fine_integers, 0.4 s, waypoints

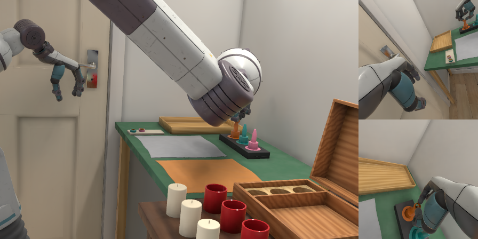R 826 -143 881, 3 0 -100, 97 23 3, 6, tips 25 39 133, 27 74 136, 9 56 79. L 428 327 929, 14 2 -99, -99 -8 -14, 58, tips 22 -19 153, 30 -97 155, 6 -97 155. Base. Camera -432 -942 1198, 74 64 -22, 66 -74 8
82599,-14302,88140,19388,24380,244,566,2453,3900,13341,2681,7428,13553,911,5584,7870,42805,32694,92949,-22318,20513,-1417,5784,2170,-1910,15268,2982,-9728,15460,594,-9740,15470,0,0,0

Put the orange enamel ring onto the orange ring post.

82519,-14332,85452,19384,24368,262,0,2572,5289,12696,2920,6161,12873,913,5594,7872,42812,32692,92954,-22315,20512,-1416,5795,2180,-1887,15268,2962,-9709,15418,593,-9687,15429,-5,2,-1
